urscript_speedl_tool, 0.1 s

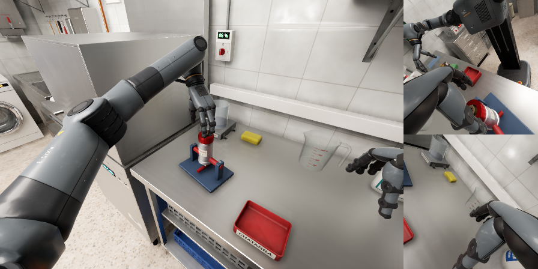R 373 305 243, 0 100 -1, 26 1 97, 96, tips 17 -13 122, 29 106 123, 6 107 125, -18 107 121. L -7 298 499, -1 100 -1, -50 0 86, 83, tips 17 3 124, 28 -96 125, 6 -97 125, -13 -40 67. Base. Head 18 34. Camera 530, 0 56 83, 100 0 0

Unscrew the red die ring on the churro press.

speedl(in_tool([0.006, 0.000, -0.003, 0.00, 0.00, 0.00]), a=5) # right
rq_move(0) # right
set_thumb([0.000, 0.000, 0.000]) # right
set_index([0.000, 0.000, 0.000]) # right
set_middle([0.000, 0.000, 0.000]) # right
set_ring([0.000, 0.000, 0.000]) # right
speedl(in_tool([0.003, 0.006, 0.000, 0.00, 0.00, 0.00]), a=5) # left
rq_move(35) # left
set_thumb([0.000, 0.000, 0.000]) # left
set_index([0.000, 0.000, 0.000]) # left
set_middle([0.000, 0.000, 0.000]) # left
set_ring([0.000, 0.000, 0.000]) # left
set_base([0.079, -0.001, -0.20])
set_head([0.00, 0.00])
